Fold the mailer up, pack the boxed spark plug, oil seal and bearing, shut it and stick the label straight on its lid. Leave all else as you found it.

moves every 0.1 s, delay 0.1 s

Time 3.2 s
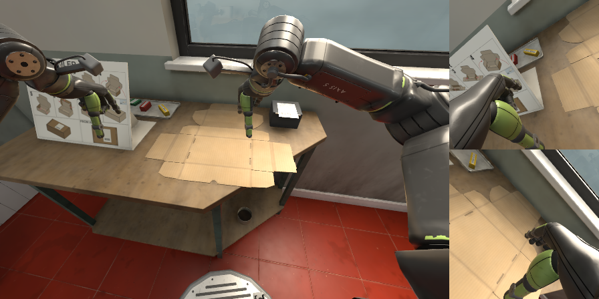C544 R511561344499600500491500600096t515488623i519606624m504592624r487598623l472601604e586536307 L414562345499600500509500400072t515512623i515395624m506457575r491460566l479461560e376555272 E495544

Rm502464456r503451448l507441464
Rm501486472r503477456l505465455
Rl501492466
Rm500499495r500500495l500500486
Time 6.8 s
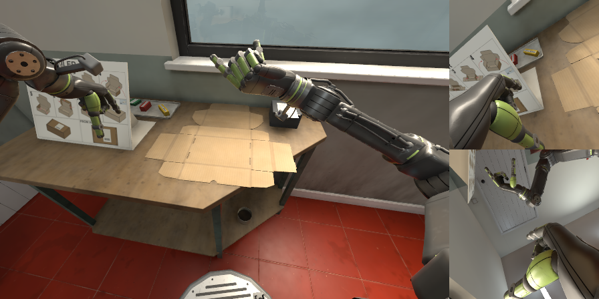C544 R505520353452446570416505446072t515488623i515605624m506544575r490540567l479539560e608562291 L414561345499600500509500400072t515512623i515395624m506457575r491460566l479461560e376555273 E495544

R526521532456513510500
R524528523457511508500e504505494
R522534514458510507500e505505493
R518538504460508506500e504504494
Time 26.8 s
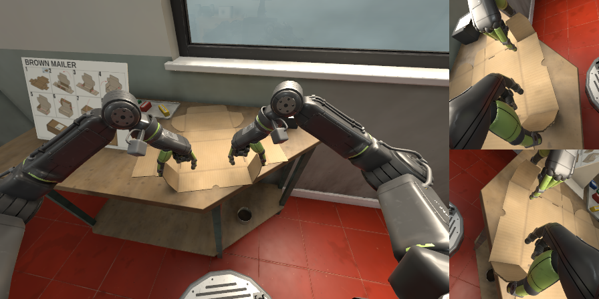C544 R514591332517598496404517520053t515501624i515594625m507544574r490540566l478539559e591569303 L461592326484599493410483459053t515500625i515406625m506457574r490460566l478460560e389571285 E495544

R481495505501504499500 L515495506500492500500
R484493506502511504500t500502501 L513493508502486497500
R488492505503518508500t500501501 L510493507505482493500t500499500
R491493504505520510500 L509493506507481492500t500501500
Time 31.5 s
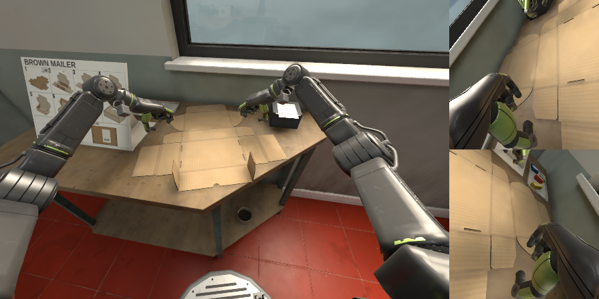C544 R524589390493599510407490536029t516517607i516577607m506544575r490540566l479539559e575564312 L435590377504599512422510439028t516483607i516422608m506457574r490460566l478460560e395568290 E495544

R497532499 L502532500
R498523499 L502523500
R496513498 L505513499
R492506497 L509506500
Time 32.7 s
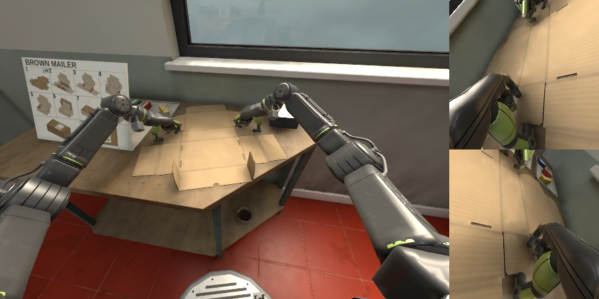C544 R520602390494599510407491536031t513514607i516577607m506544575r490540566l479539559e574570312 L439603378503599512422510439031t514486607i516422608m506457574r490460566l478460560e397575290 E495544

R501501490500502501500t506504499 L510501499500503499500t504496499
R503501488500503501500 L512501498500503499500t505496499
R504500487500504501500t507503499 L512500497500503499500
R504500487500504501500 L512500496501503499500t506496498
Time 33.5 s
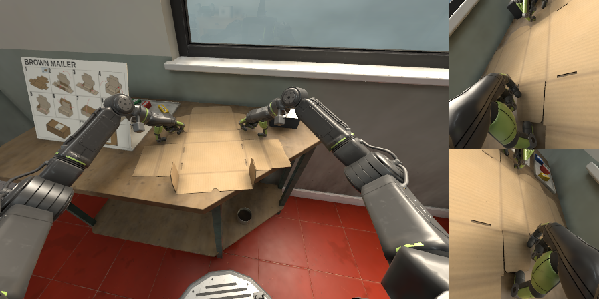C544 R525602383494599511410490542030t516516607i516577607m506544575r490540566l479539559e585574306 L442603377504599512418510444029t515483607i516422608m506457574r490460566l478460560e398575290 E495544

Rt505503498
R494499497499501500500 L507499499499500500500t505497498
R493495498496501493500 L508495499495499506500
R492489498494501487500 L510489500492499511500t506497498
R490483498496501491500t504503498i500500501 L511483500495499508500
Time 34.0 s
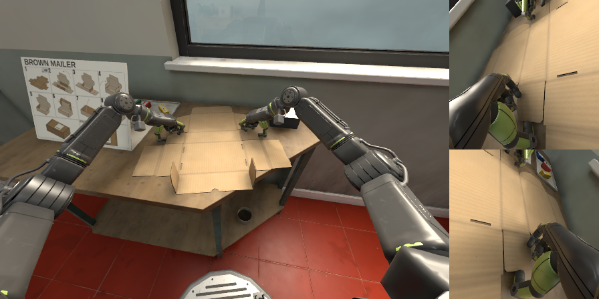C544 R525602383499600508410496543029t517517607i516577607m506544575r490540566l479539559e583572307 L442603376500600508417505444029t516483607i516422608m506457574r490460566l478460560e400573292 E495544

R489480498499501498500 L512480499t505497497
R487479497500500503500t503503497 L514479498501500498500
R484480497501500504500 L517480499502500497500
R480483497500500501500 L520484500500500499500
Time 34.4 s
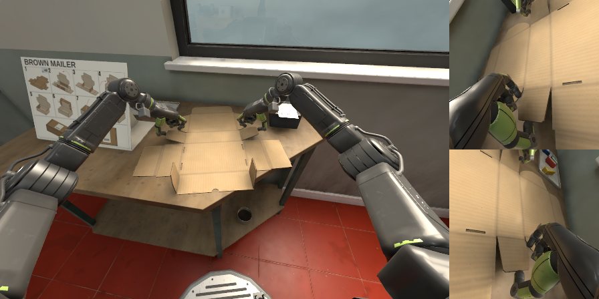C544 R524594383506600505410503543029t517517607i516577608m506544575r490540566l479539559e579566310 L444596377493600505418497443028t516483607i516422608m506457574r490460566l478460560e403568295 E495544

R478487497499501498500 L522487500498500502500
R483493498499501498500t502501499 L518493500
R492498499500500500500 L508498500500500499500t503501499
R509504500502500505500t501499500 L491504498503500495500t502503500e486507491
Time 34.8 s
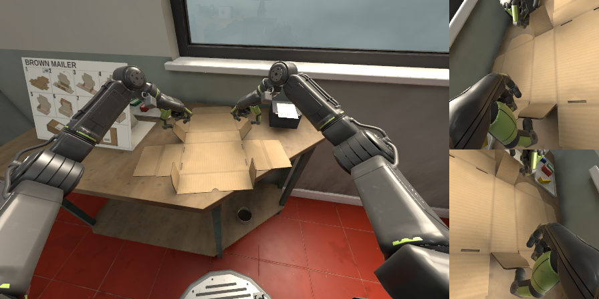C544 R517587382506600505410504543026t518519606i516577608m507544575r490540566l479539559e575562313 L451589377493600504418496444025t518480605i516422608m506457574r490460566l478460560e407563299 E495544

R522508500505500510500t500498500 L478507496506500491500t501504500
R519506500t499498500 L481506496505500493500t500504500
R508500499502500503500t498498501 Lt498503501
Rt498498501 Lt497502501
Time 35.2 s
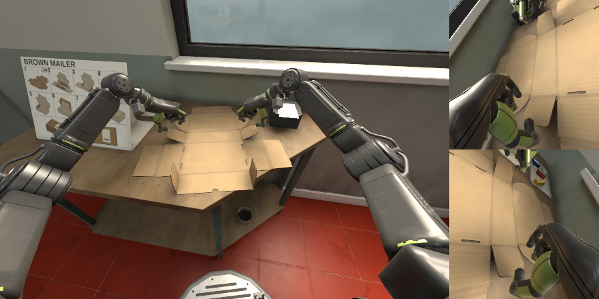C544 R522589382498600509410494543027t519518606i516577608m506544575r490540566l479539559e582567309 L445591376501600510417506444027t520482606i516422608m506457574r490460566l478460560e400567293 E495544

R501499499
Rt498496502i499503502 Lt497503502i499498502
R501499500499500500500 L499499500t498503502
R501499500499500501500t499497503i499504505 L498499500499500499500t498504504i499495506
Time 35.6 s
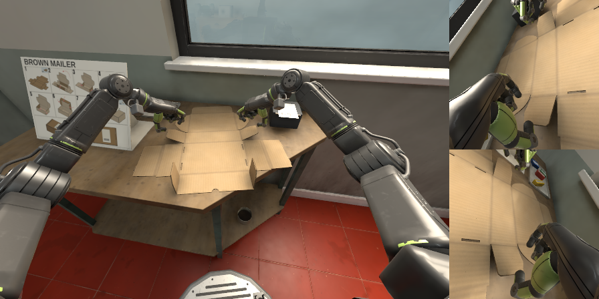C544 R523589382497599510410493543030t516516607i516578608m506544575r490540566l479539559e582567308 L445591376502599510417507444030t517484607i516422608m506457574r490460566l478460560e400568293 E495544

R501499500499500501500t499497504i499503505 L499499500499500498500t499504505
R501500500499500501500t500497505i500504507 L499500500499500498500t500503506i500496507
R501500500499500501500t500496507i500504506 L498500500499500499500t500504506i500497505
R501500500499500501500t500496506i500504505 L498500500499500499500i500497505
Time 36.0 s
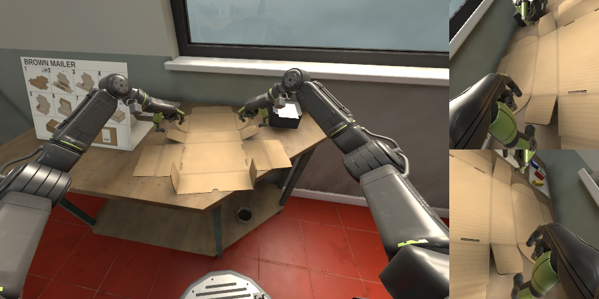C544 R523589383495600508410492543037t515512612i515583615m506544575r490540566l479539559e582567309 L445591377504600508418508444037t515489613i515416615m506457574r490460566l478460560e400568294 E495544

R501499500499500501500t500495508i500504506 L499499501499500499500t500504506i500497505
R501499500499500501500i500503505 L499499501499500499500t500503505i500497505
R501500500499500501500t500495506i500504505 L498499500499500499500t500505507i500496506
R501500500499500501500t499496504i500504503 L498500500499500499500t501504504i500496503
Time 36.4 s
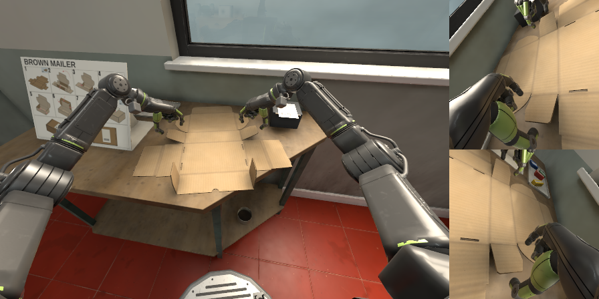C544 R524590383494600506410492543046t515506621i515589622m507544575r490540566l479539559e581567309 L444591377505600507418508444044t515494620i515412622m506457574r490460566l478460560e401567294 E495544

R501502500499500501500t500496502 L499502500t501504503i500497502
R500506500499500501500 L500506500500500499500t502503501
R496512499 L503512500
R492515498t500499500 L508515500t499501500
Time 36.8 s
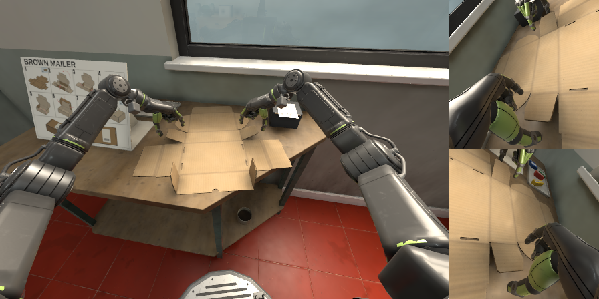C544 R524591384492600504410491543052t515501624i515593625m506544575r490540566l479539559e580568309 L443593378507600506418509444052t516499625i515407625m506457574r490460566l478460560e401568294 E495544

R487506498498500496500 L514506501497501503500
R482495499496500491500 L519495501494501508500
R478487499494500488500 L522487502492500512500
R476486498493501486500 L524487502492499513500
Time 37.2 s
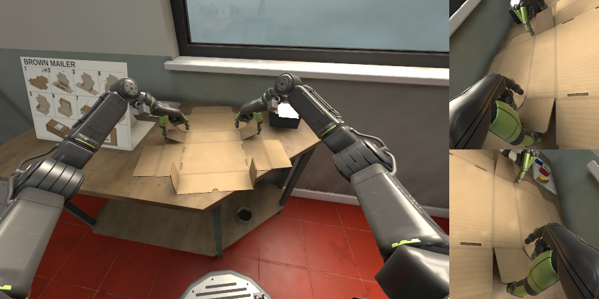C544 R519594383498600501410498543054t515500624i515593625m507544575r490540566l479539559e575567311 L449596378502600501417502444053t515500624i515407626m506457574r490460566l478460560e407567297 E495544

R473488498495501488500 L527488502493500511500
R471490498497501492500t502504501e466479508 L529491502495499507500t501496501
R473491499501504501500t502505501 L527492502502495499500t502495501
R477492500506509510500t502506501 L522492503508491491500t502494501
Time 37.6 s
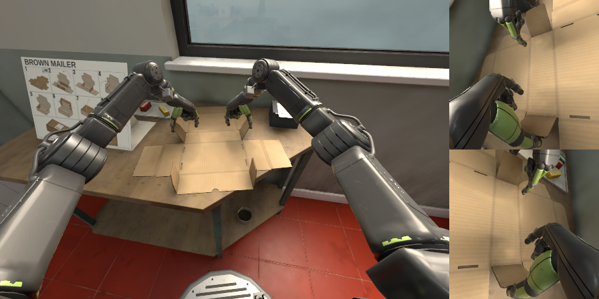C544 R508589383515599493412517544057t514497624i515593625m506544575r490540566l479539559e560557316 L459591379487599490419484444056t514503624i515407626m506457574r490460566l478460560e421557304 E495544

R484496502509515512500 L515496504510485489500
R489499503509520511500 L511499504509480490500t501496500
R492504503508522510500 L508504503509478491500e481517491
R493509503508521508500 L506509503509478493500
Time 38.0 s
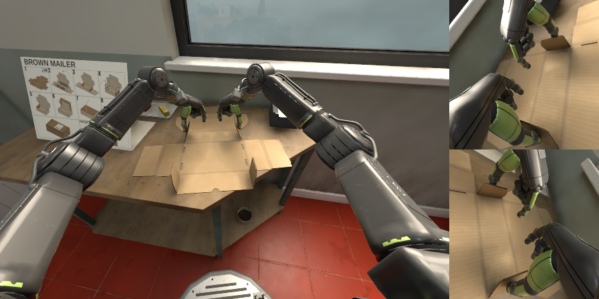C544 R500588384500600502422499562053t515501624i515593625m506544575r490540566l479539559e566562314 L467589382500600501431501427052t515499625i515407626m506457574r490460566l478460560e415563302 E495544

R494514501508519507500 L506514502508481494500t500499500
R495517500508515507500 L505517501508485494500
R497512500505508504500t500501500 L503512501505492496500
Lt500501500
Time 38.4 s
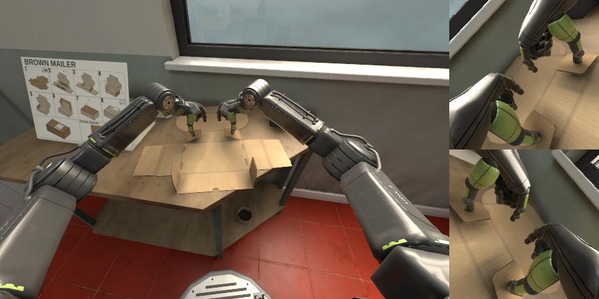C544 R497593385490598514443483580052t516502625i515593625m506544575r490540566l479539559e572570312 L470594384508599515455517412051t516498624i515407626m506457574r490460566l478460560e409571298 E495544

L500501499501500500500
R500501499500500500500 L500501499
hold
Rt501501501
